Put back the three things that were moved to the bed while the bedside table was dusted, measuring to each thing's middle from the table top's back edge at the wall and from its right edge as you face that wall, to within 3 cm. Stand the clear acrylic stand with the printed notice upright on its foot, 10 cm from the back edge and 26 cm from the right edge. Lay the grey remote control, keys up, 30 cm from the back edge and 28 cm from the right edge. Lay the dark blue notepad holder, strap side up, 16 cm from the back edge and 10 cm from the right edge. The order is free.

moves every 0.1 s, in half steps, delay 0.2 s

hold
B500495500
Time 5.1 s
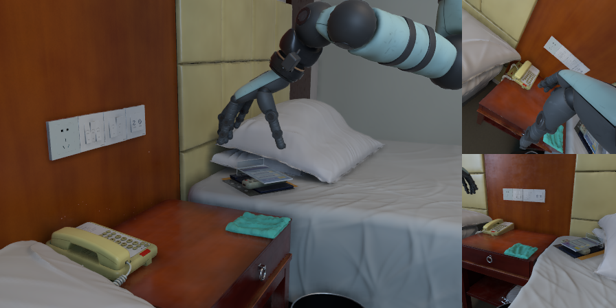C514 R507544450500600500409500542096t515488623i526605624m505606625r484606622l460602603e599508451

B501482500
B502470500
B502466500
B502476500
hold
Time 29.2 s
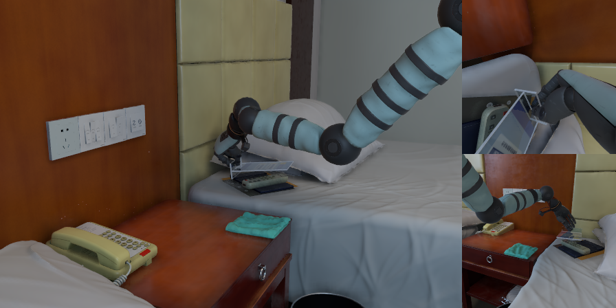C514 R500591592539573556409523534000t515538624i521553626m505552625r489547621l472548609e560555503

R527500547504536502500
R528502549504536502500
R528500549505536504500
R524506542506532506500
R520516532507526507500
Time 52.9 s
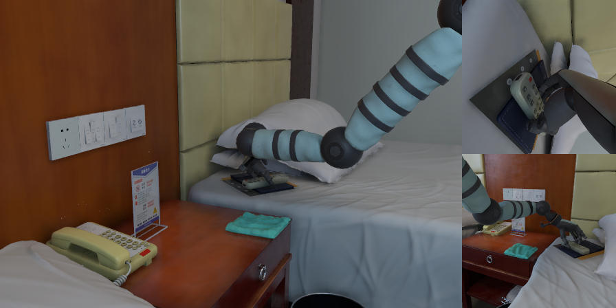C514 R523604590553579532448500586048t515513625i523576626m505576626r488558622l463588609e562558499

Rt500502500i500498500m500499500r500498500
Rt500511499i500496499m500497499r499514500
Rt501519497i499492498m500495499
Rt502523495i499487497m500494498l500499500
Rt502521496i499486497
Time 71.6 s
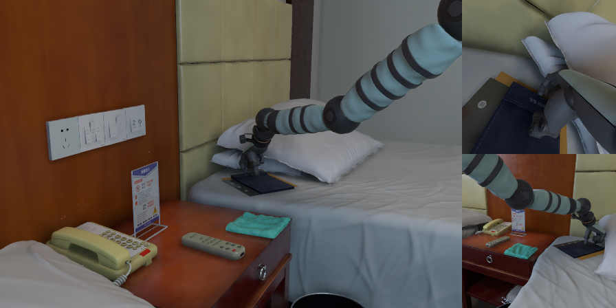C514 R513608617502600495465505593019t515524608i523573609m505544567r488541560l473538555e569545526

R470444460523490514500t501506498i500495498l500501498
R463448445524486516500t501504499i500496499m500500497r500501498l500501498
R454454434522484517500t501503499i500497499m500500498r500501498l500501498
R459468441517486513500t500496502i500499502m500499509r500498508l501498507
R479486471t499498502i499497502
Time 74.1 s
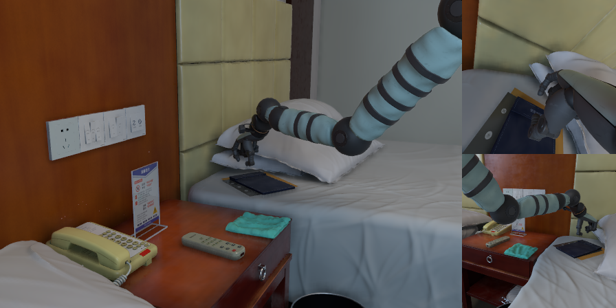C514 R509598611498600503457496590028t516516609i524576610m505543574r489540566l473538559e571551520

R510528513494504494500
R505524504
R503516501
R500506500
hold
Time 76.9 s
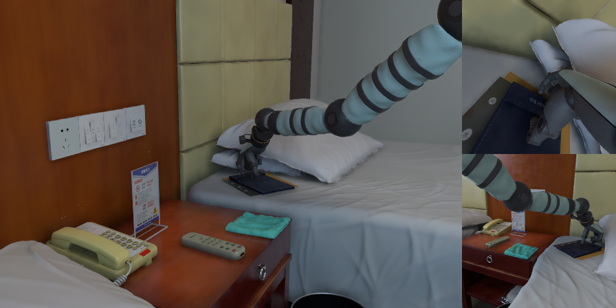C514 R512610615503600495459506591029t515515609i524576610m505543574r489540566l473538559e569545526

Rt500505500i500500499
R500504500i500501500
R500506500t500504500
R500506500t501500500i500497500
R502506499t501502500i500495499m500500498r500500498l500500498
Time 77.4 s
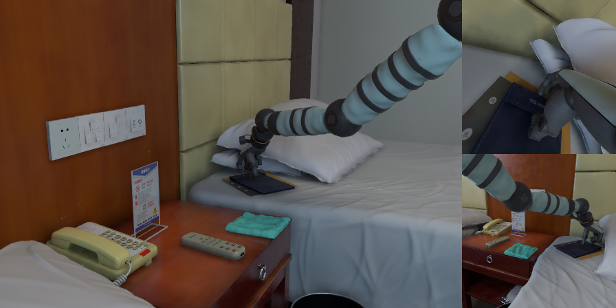C514 R512610615503600495459506591022t515521608i523574610m505543574r489540566l473538559e569545526

Ri500495499m500500497r500500497
Rt500503500m500500497l500500498
R501508497i500496499m500500497r500501498l500501498
Rt500503500
Ri500496499r500500499
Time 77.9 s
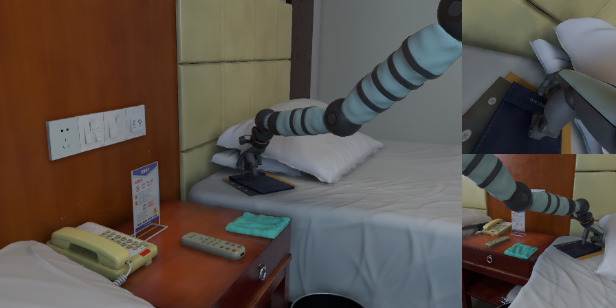C514 R511610616503600495459505591021t516522608i523572609m505543571r489540563l473538557e569545526

hold
hold
hold
R502508496
hold
hold
R501504497
R502506496
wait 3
R502504496
R502500496
R502496496
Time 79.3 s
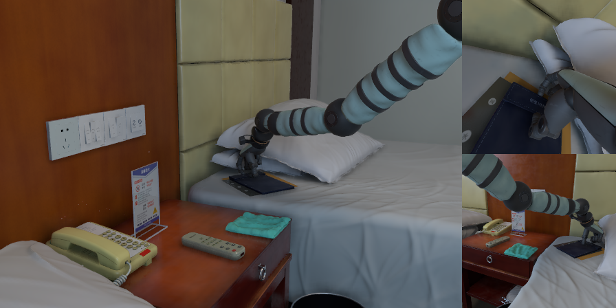C514 R511610616503600495459505591020t515522608i523571609m505543569r489541562l473538556e569545526

R502492499
R500486500t501504499i500495499r500500499l500500499
R498484501
R498490501t501506498m500500499r500501499
Rt501507498i500494498m500500498r500501499l500500499
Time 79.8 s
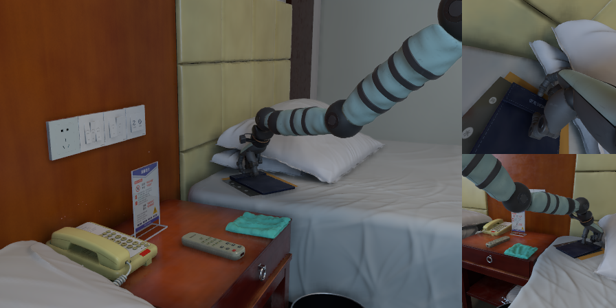C514 R512608615503600495459506591020t515522609i523571610m505543569r489541561l473538556e569545525

hold
Rt501509497i500493497m500501498r500500498l500501499
R500498500
R500490500501500502500t501510497i500491497m500501498r500501498l500501498
R499482498504500502500
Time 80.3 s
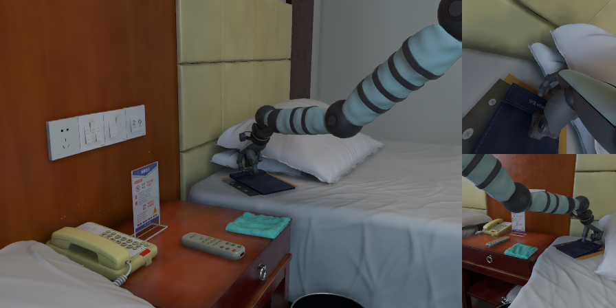C514 R512607615503600495459505591020t515522609i523570609m505544567r488541559l473539554e569545525

R495470492508498505500t501512496i499490497m500500498r500501499
R488460481512496509500
R478452469519492512500
R471452457521490515500t502513495i499489496m500500498r500500498l500501499
R464454447518488514500
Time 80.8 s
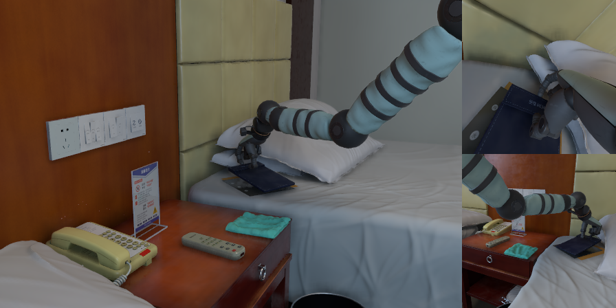C514 R510599613497600504457495590020t514522609i523570610m505545564r488543558l472540552e571551521

R460460443517486513500
R456466440516486514500
R454470437513484513500
R452476434512484511500
R450480435511484510500
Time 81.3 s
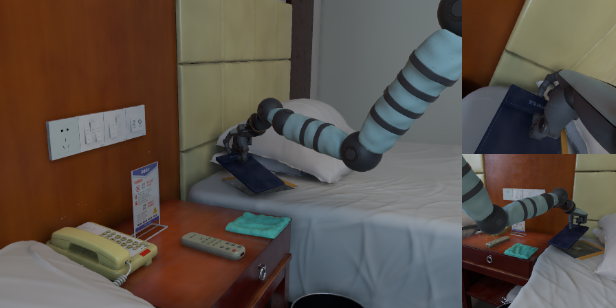C514 R497587596481596521447472580020t514522609i523570610m505545563r488543556l472541551e576564504

R445490435506482506500
R445500438503482501500
R441510440499482498500
R440518441497484495500
R441526447494484490500
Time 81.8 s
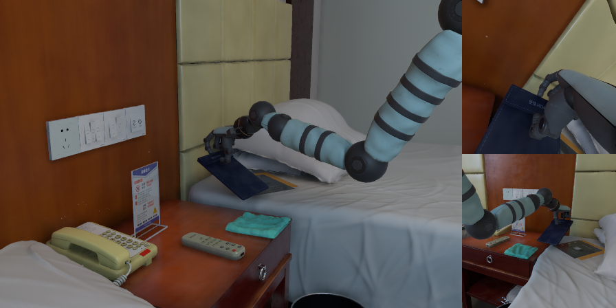C514 R481586578474594522436466569020t514522609i523570610m505545563r488543556l472541551e575566497

R442532449490484487500
R444536452490486487500
R444540452490486485500
R449544456489486483500
R454546465489488483500
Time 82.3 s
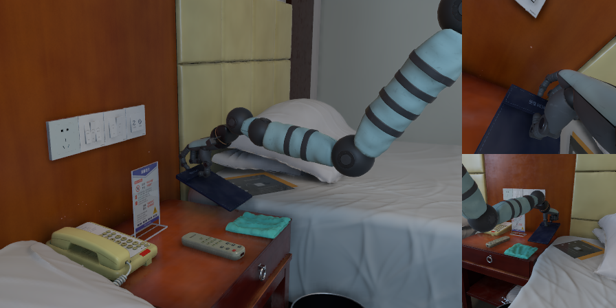C514 R466595563482598512423479561020t514522609i523570610m505545563r488543556l472541551e565561497

R463548471488492481500
R470550474488492481500
R474548481489494483500t503513495l500500499
R481544488492496484500
R489532493494498487500
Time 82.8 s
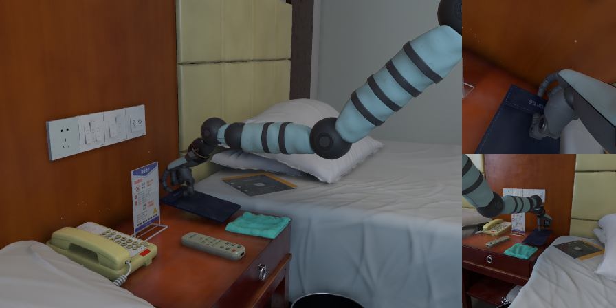C514 R457608555497600502417497555020t514522609i523570610m505545563r488543556l472541551e555553500

R494518494497498492500
R498508497
R499502498499500498500
R500500500
hold
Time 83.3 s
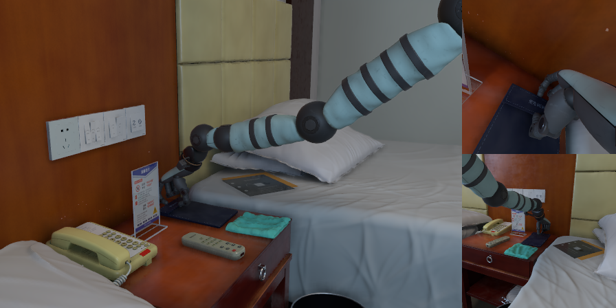C514 R455614553505600498416506554020t514522609i523570610m505545563r488543556l472541551e547544503

hold
R500504500
R500508500
R500510500
R500510500
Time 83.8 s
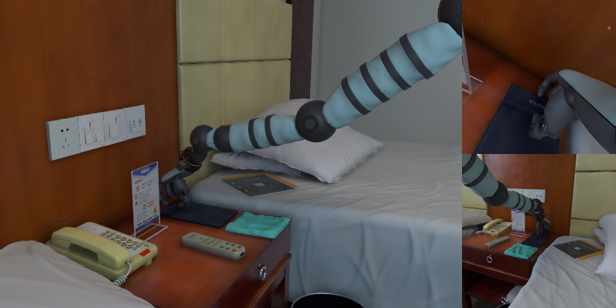C514 R455615553505600498416506554020t515522609i523571610m505545563r488543556l472541551e547543503

R498510501
R498510501
R500498500
R502498499
hold
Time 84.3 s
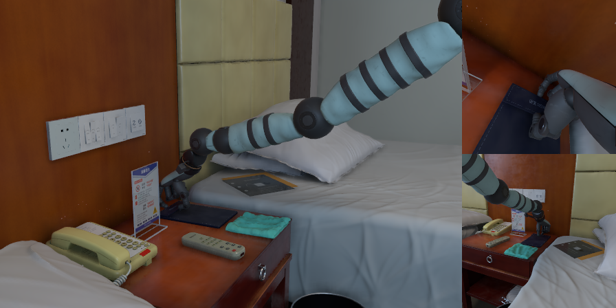C514 R455617553506600498416506554020t515522608i523570610m505545563r488543556l472541551e546542503

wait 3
Rt502510497i499491497
Rt501504499i500497499
Rt500499500i500501500
hold
Rt500498500i500501500
Ri500501500
Rt500497500i500504500m500499503r500499502l500499502
Rt501494502i501506500m500499506r500499505l500499504
Rt501492504i501507502m500500506r500499505l500499504
Rt500495503m500500506r500499506l500499505
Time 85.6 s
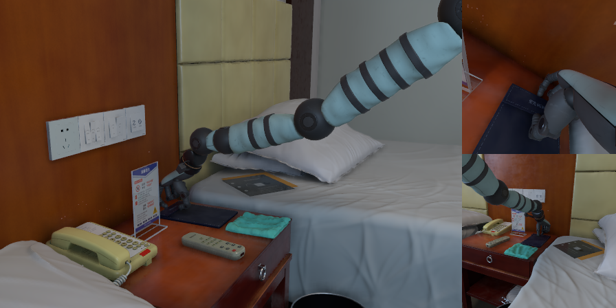C514 R455617553506600498416506554025t515519608i523574611m505544564r488542557l472540552e546542503

Rm500500506r500499505l500499504
Rr500499504l500499504
R500498500t500499500l500499502
R503482501r500500501
R503466501501500502500r500500501
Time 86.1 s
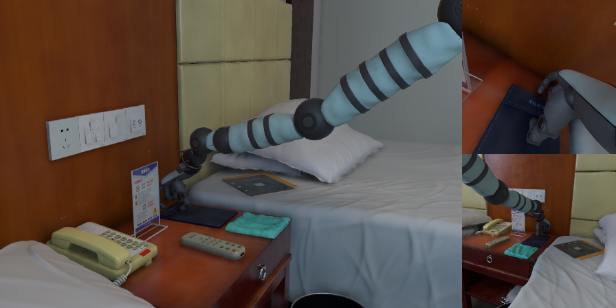C514 R455617553506600498416506554033t515513612i524580613m505544574r489540565l473538559e546542503

R511458495503500508500
R521456489507500515500
R531458485509500518500
R538458481509500522500
R542456481512500528500
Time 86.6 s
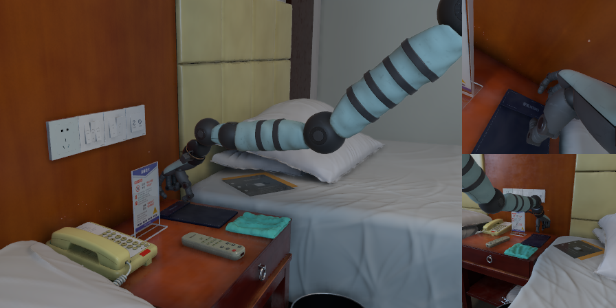C514 R457608553500600501416499554034t515513612i524580613m505544574r489540566l473538559e554552499

R548456479515500531500
R550456478515500531500
R542460481512500528500
R534466483510500524500
R523476488506500517500
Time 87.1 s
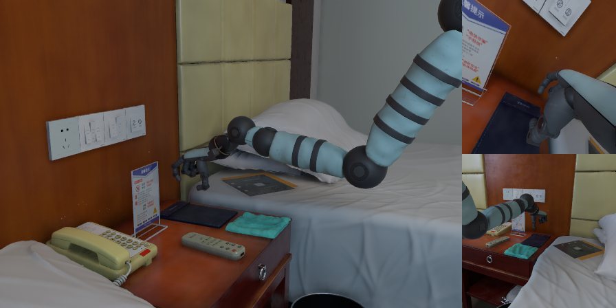C514 R469594547472595514420469552034t515513612i524580613m505544574r489540566l473538559e579571487

R515486493504500510500
hold
R500498500501500502500
hold
hold
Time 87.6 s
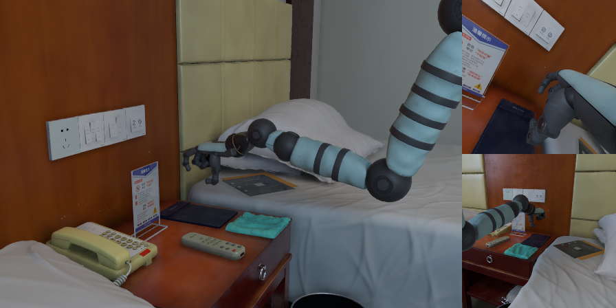C514 R473589545461590518424458550034t515513612i524580613m505544574r489540566l473538559e585573483

hold
hold
hold
hold
hold
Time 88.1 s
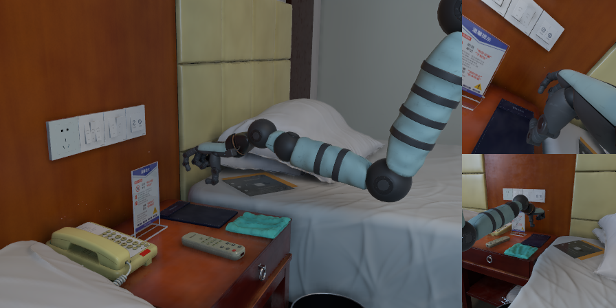C514 R473589545461590518425457550034t515513612i524580613m505544574r489540566l473538559e585574483

hold
hold
hold
hold
hold
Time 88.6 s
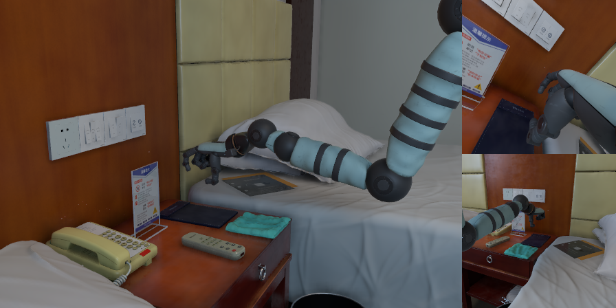C514 R473589545461590518425457550034t515513612i524580613m505544574r489540566l473538559e585574483

done
